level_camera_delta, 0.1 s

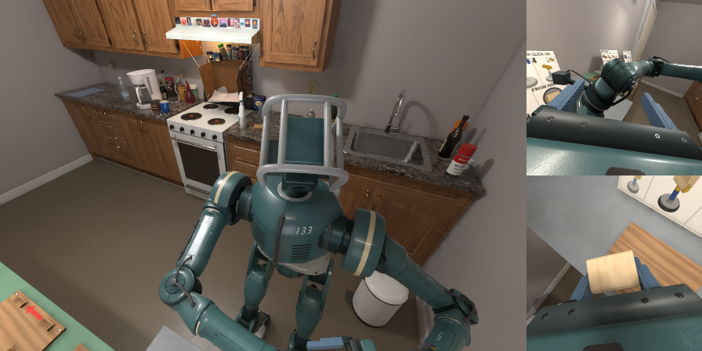R 98 724 2, 23 83 -50, -91 1 -41, 62. L 111 559 103, -100 3 -5, -5 0 100, 101. Base. Camera 1698, 1 59 81, 100 -1 0

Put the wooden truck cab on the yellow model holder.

R503500494499500499490 L500500500 B500500500
